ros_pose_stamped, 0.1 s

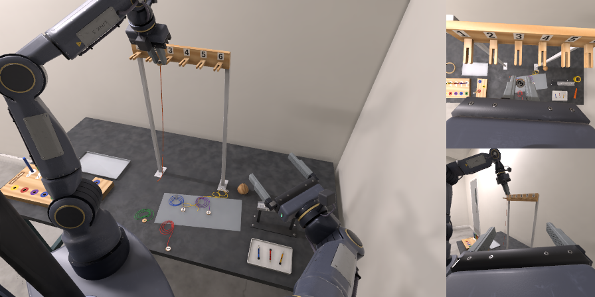R 482 -98 547, 12 98 17, 98 -15 16, 110. L 436 379 676, 36 25 -90, 57 -82 0, 19. Camera 92 -375 1001, 48 59 -65, 79 -61 3
right_pose: {position: {x: 0.4821, y: -0.0984, z: 0.5470}, orientation: {x: -0.447, y: -0.465, z: -0.612, w: 0.458}}
right_gripper: {position: 0.1100}
left_pose: {position: {x: 0.4361, y: 0.3791, z: 0.6758}, orientation: {x: -0.930, y: -0.292, z: -0.212, w: 0.067}}
left_gripper: {position: 0.0187}

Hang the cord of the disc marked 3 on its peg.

right_pose: {position: {x: 0.4820, y: -0.0986, z: 0.5470}, orientation: {x: -0.447, y: -0.464, z: -0.612, w: 0.459}}
left_pose: {position: {x: 0.4340, y: 0.3848, z: 0.6811}, orientation: {x: -0.930, y: -0.292, z: -0.213, w: 0.068}}
left_gripper: {position: 0.0150}
